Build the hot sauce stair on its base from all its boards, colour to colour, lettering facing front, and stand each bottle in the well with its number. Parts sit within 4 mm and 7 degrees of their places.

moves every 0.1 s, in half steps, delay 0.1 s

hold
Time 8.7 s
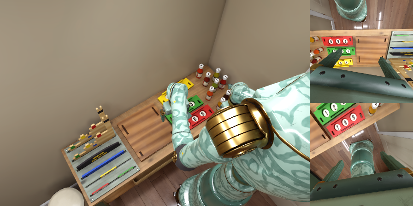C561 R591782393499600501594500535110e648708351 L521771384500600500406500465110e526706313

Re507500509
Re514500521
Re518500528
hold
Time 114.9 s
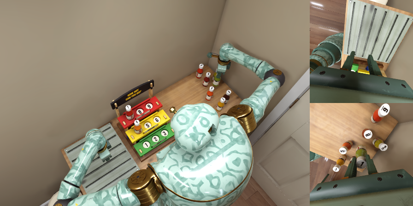C561 R593803474500600501523499597027e641739419 L435800344501600500443501582038e414748275

R448434442
R435464427
R431488418498502501500
R430500414
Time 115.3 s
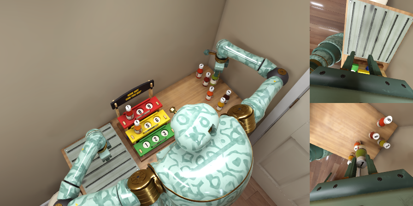C561 R582791461501600501523499597027e641737419 L435800344501600500443501582038e414748275

R428506415
R426506415
R426506415
R426508415
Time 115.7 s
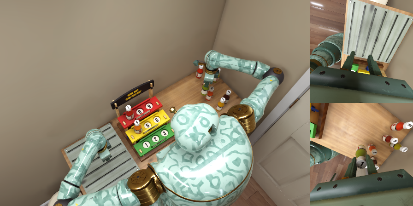C561 R567792442500600501524499597027e635742423 L435800344501600500443501582038e414748275

R426506415
R424506418500502500500
R423506420
R422506423
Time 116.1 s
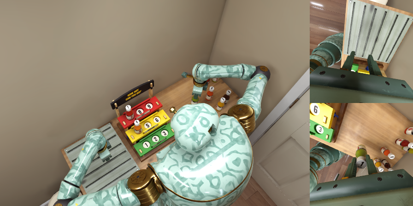C561 R550794424500600501525499597027e619748431 L435800344501600500443501582038e414748275

R420506423
R420506425
R418506426
R415506429
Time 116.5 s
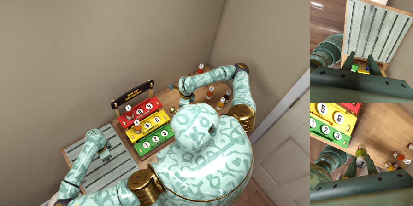C561 R532796408501600501525499597027e594750437 L435800344501600500443501582038e414748275

R414506431498502501500
R414506433e383510486
R412506434e387512474
R408506435e390508465
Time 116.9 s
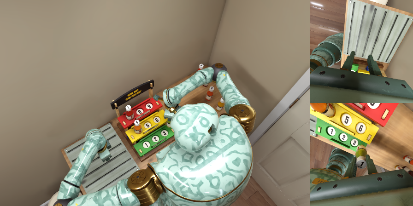C561 R514798393501600501526499597027e568752434 L435800344501600500443501582038e414748275

R409506437501502502500e397506459
R411508438e405508452
R416510441e416510447
R429514450
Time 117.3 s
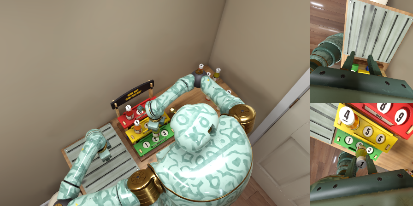C561 R494800379501600501526499596027e546753424 L435800344501600500443501582038e414748275

R446518464
R470512482
hold
hold
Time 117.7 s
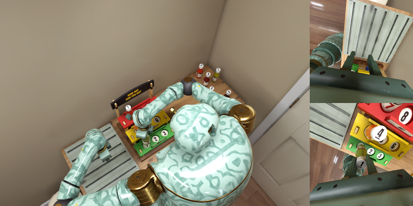C561 R484803372500600501526499596027e539755418 L435800344501600500443501582038e414748275

hold
hold
hold
R501522498498498501500
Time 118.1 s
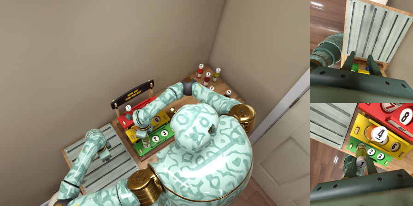C561 R484803372500600501526499596027e539755418 L435800344501600500443501582038e414748275

R503542495499496502500
R503538497
R502524499e506526492
R500520500
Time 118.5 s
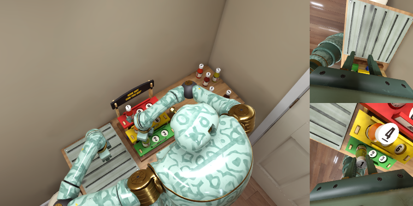C561 R484811372499600500525500597027e542762416 L435800344501600500443501582038e414748275

R501520498
R502512499
hold
hold
R502504499499500498513
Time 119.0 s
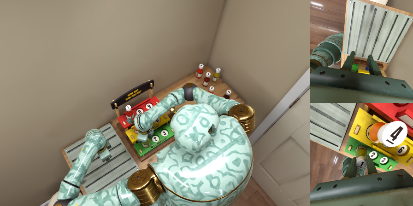C561 R484813372499600500525500597027e542764416 L435800344501600500443501582038e414748275

hold
hold
hold
R500480500
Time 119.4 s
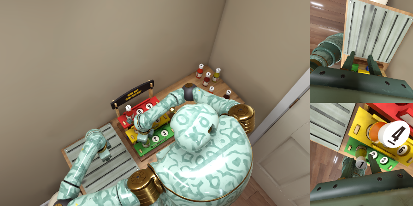C561 R484814372500600500525500597040e542764415 L435800344501600500443501582038e414748275

R500448500
R512434513500496500500
R533442536500488500500e528464540
R551462560500482500500e557484548
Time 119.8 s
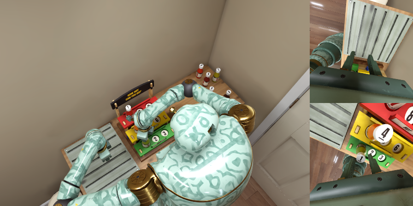C561 R486803374499600500522500598040e544756421 L435800344501600500443501582038e414748275

R563486574500478500500e576500549
R568502578500476500503e589512543
R570510578499476498500e595518535
R569512580499478498500e598518528
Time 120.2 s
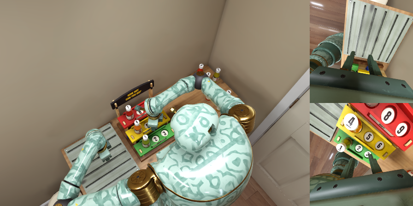C561 R500801390499600500506500600043e562758431 L435800344501600500443501582038e414748275

R569514580499478498500e598518522
R569514580502478499500e598516514
R570512578502478499500e597512505
R570512578499478498503e594510500
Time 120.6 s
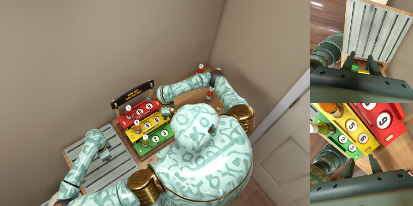C561 R515803407499600500489500599043e584761434 L435800344501600500443501582038e414748275

R568512578499478498500e588508495
R566512579500478500500
R566512577502478499500
R568512576502478499500
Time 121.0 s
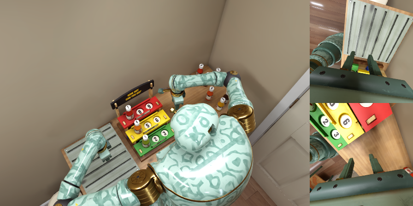C561 R529806425499600499472501596046e603762432 L435800344501600500443501582038e414748275

R568510576500478500500
R566510579500478500500e559498481
R566512579502478499503e551500481
R566512579502478499500
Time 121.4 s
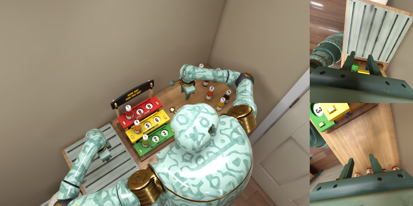C561 R544809442499600499456501590046e616762428 L435800344501600500443501582038e414748275

R566512577500478500500
R566510579500478500500
R566510577502478499500
R566512577502478499500
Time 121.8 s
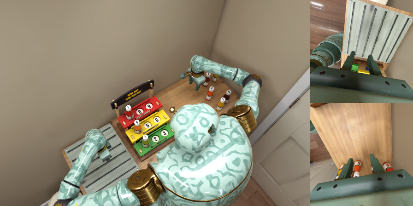C561 R559811459500600499442501582049e623760425 L435800344501600500443501582038e414748275

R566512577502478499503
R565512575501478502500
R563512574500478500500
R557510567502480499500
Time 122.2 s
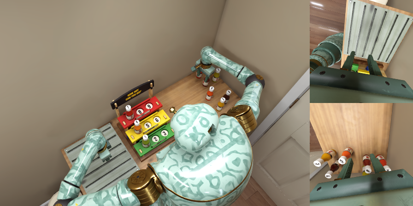C561 R574814476500600498429501571052e624760425 L435800344501600500443501582038e414748275

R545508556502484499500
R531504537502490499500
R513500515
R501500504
